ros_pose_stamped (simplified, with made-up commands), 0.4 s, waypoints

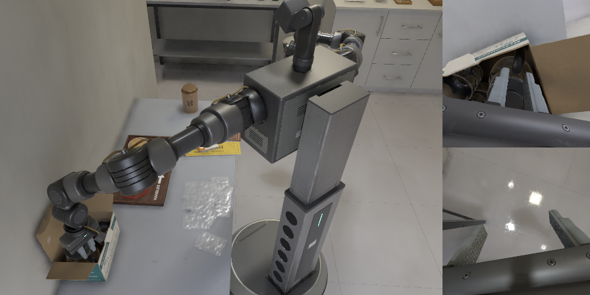R 551 -475 164, 42 -18 -89, -17 -98 12, 96. L 138 792 139, 0 0 -100, -30 95 0, 23. Base. Camera -621 825 1175, 59 -44 -67, -59 -80 1
right_pose: {position: {x: 0.5508, y: -0.4746, z: 0.1636}, orientation: {x: 0.970, y: -0.067, z: 0.220, w: 0.079}}
right_gripper: {position: 0.0960}
left_pose: {position: {x: 0.1384, y: 0.7925, z: 0.1391}, orientation: {x: -0.152, y: 0.988, z: -0.001, w: 0.000}}
left_gripper: {position: 0.0234}
base: {forward: 0.0000, left: 0.0000, turn_left: 0.000}

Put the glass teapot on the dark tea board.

right_pose: {position: {x: 0.5510, y: -0.4747, z: 0.1637}, orientation: {x: 0.970, y: -0.067, z: 0.220, w: 0.079}}
left_pose: {position: {x: 0.1387, y: 0.7927, z: 0.0936}, orientation: {x: -0.152, y: 0.988, z: 0.000, w: 0.000}}
